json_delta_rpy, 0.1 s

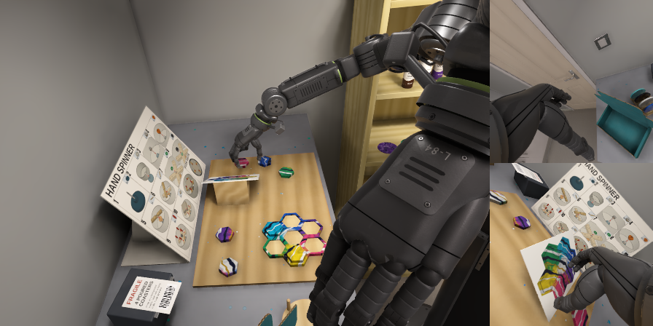R 278 -630 115, 0 0 -100, 93 -38 0, 56, tips 13 5 105, 20 74 105, 5 74 105, -9 33 56, -19 33 49. L 567 5 519, 0 0 -100, -100 0 0, 81, tips 13 10 103, 18 -89 104, 3 -90 105, -11 -90 102, -24 -88 86. Base. Camera 708 84 749, -40 -68 -61, -82 57 -10

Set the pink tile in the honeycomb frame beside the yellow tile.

{"right": {"position": {"x": -3.9, "y": -12.3, "z": -5.2}, "rotation": {"roll": -0.1, "pitch": 0.2, "yaw": -4.2}}}
